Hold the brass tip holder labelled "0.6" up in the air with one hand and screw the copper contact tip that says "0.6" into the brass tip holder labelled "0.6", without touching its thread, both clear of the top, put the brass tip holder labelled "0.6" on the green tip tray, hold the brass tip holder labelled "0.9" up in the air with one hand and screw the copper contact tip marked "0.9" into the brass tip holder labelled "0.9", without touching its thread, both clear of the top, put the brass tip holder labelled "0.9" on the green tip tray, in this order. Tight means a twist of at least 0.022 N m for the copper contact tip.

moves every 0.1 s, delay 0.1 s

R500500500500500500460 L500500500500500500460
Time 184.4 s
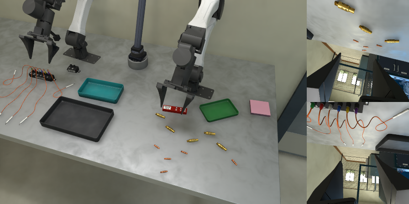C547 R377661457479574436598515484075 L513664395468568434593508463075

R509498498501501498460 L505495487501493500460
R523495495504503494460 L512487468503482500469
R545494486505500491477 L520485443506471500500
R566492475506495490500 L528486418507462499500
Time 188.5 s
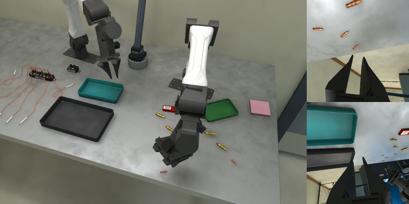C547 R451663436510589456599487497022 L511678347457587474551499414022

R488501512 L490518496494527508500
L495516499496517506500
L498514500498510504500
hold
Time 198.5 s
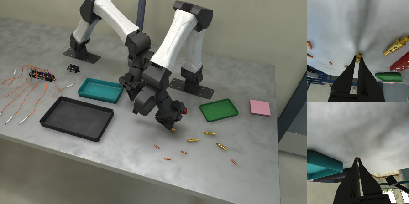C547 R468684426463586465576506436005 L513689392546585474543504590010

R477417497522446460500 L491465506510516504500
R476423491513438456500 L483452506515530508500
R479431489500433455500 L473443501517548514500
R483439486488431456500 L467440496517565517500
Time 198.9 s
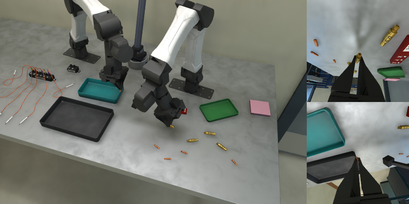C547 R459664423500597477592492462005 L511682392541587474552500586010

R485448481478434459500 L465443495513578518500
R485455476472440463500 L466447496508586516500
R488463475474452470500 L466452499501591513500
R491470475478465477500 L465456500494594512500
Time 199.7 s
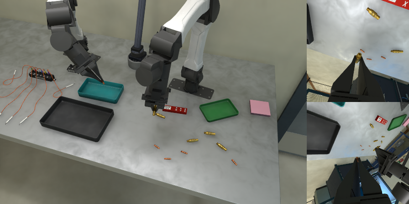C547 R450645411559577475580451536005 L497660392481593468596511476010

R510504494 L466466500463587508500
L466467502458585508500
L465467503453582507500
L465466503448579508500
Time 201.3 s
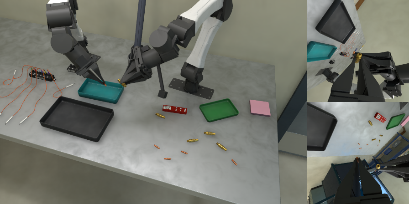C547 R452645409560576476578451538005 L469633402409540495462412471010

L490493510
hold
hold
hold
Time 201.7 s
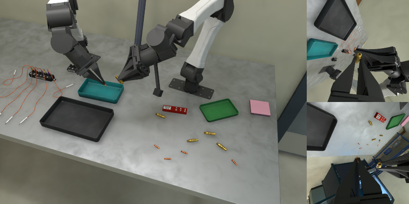C547 R452645409560576476578451538005 L468633405408540499461412474010

L490499497501503499500
L484505492503503497500
L478509489505503495500
L475511488505504495500
L476510490505504495500
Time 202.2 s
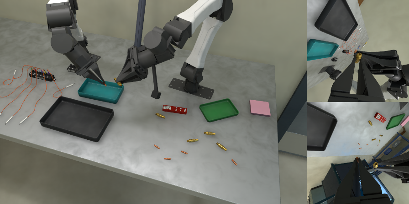C547 R452645409560576476578451538005 L465635403410543501459413472010

L479509492504503496500
L482507494503503496500
L485504496
L489501498501502498500
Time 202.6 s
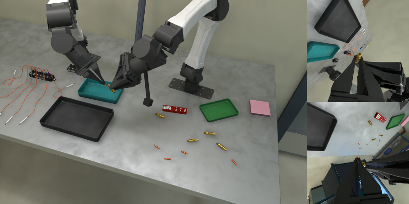C547 R452645409560576476578451538005 L460640400412547505454417468010

hold
hold
hold
R502499500500499499500 L498497501502500500500
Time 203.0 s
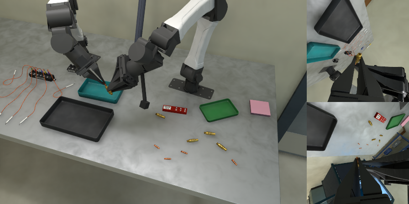C547 R452645409560576476578451538005 L458641400413548507452418467010

R500498499499500500500 L499499503504499500500
R499498499 L498499505
L497499507503500500500
L496499509503501500500
L495499510502502500500
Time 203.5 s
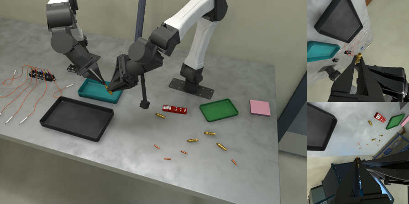C547 R451645408560576476578451538005 L458641401413548507452419465010

L495499510501503500500
L495498509
R501501499501500498500
R501504498503501497500 L496498507
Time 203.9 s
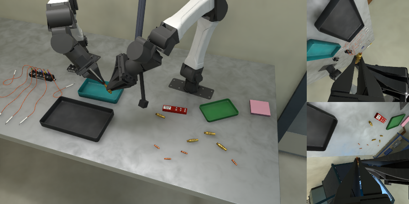C547 R451645409560577476578451538005 L457642402413549509452420465010

R504500499505501492500
R507496501508500487500
R509493501512500478500
R510490499516500470500 L497498505501502501500
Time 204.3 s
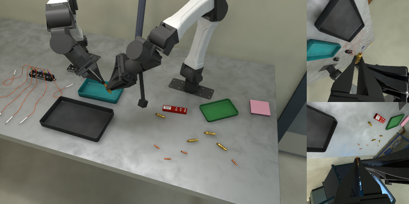C547 R451645409561576478578448536005 L457642403413549509451420466010

R510491497520501463500
R509492494523502458500 L498498504
R507493492524502456500 L499497502501501501500
R505494490524503456500 L501498499501500501500
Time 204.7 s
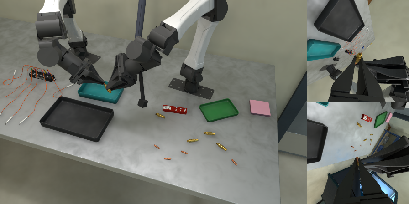C547 R451644409577563487564427525005 L457642403413549509451420466010

R503496490522503460500 L502497497501499501500
R501499490520503465500 L503497495501498501500
R499504492516502474500 L505497492501497501500
R498507494513502481500 L507497488501496501500
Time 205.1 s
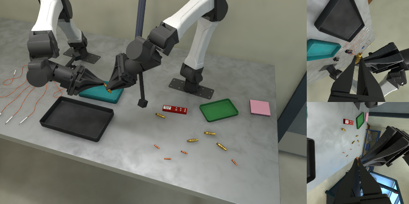C547 R451643407592538494538408508005 L457642402413549509451420465010

R498508495 L508497485501495501500
L509497484500494501500
L508497484
hold
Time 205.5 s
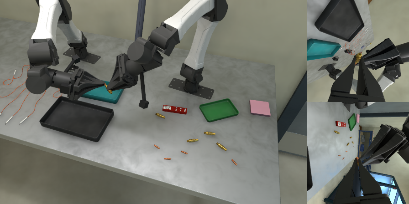C547 R452643406596528495528404501005 L458642401413548509452420464010

hold
hold
R498507497484497505537
R501504496464494512500
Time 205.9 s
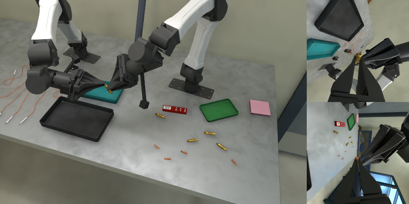C547 R452642406596527495527404501005 L458641401413548509453420464010

R500505492445491519500
R500504488431488526500
R499499486423486529500
R498495485420484530500
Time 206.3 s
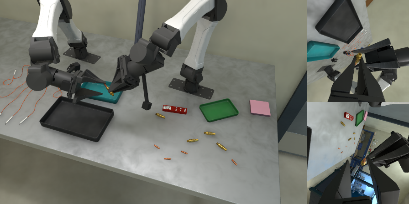C547 R452645405593535490536412532042 L460642399413548506453420463010

R497495483420484531500
R495498481421484532500
R494500479423484533500
R494498478423484534500
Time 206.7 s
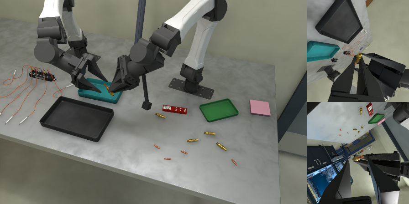C547 R452644404586545477543457580042 L460642399413548506453420463010

R494492477423485534500
R494487477423485535500
R494482478422486535500
R494478478422488537500
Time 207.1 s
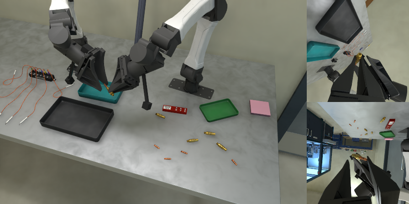C547 R452646403579548462533518593042 L460642399413548506453420463010

R494475478421490537500
R493472479420492538500
R492476480422495540500
R492480482423498541500
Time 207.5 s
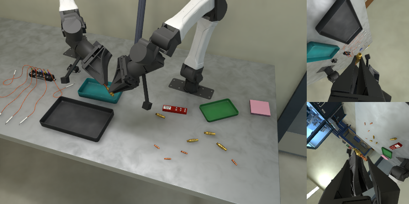C547 R452646402572542445510572569042 L460642398413549505453420463010

R493482487426501541500
R495482494430503540500
R496482497438504535500
R497486498448504530500
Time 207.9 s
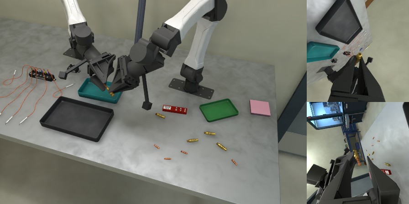C547 R452649401563530428480595523042 L460642398413548505453420463010

R497493499461504523500
R498499501473504517500
R499499501482503511500
R500499501
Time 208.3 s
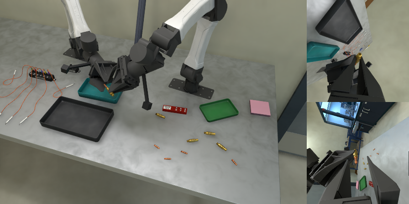C547 R451651401556519419461592494042 L460642398413548505453420463010

R501500501493501504500
hold
hold
hold
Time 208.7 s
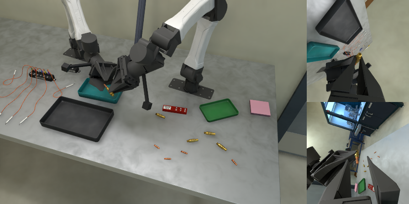C547 R451650401555515418460591489042 L460642398413548505453420463010

R504499501505499488464
R506495501514500471500
R506499502527504453500
R505502503539508437500
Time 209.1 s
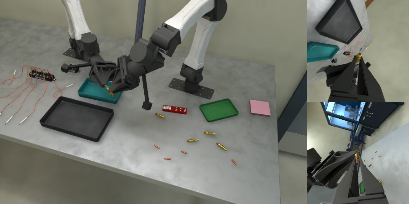C547 R451649401556513418466594492005 L460642398413549505453420463010

R504504505550510427497
R505502506557511419500
R507498508561510415500
R509493509562510412504
